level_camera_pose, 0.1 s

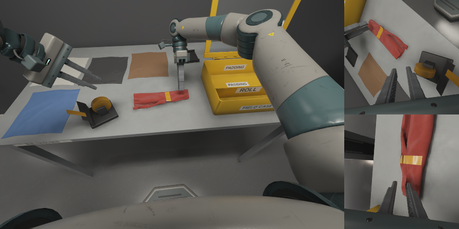R 46 473 503, 6 82 -58, -7 58 81, 24. L -285 331 380, 34 86 39, -48 51 -71, 24. Base. Head -6 54. Camera 1386, 0 82 58, 100 0 0
R512618376506582442493558581024 L429583345534586539452551429024 B500500500 E500500

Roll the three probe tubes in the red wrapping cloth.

R506614373504590457492543590024 L415582335542583537443556440024
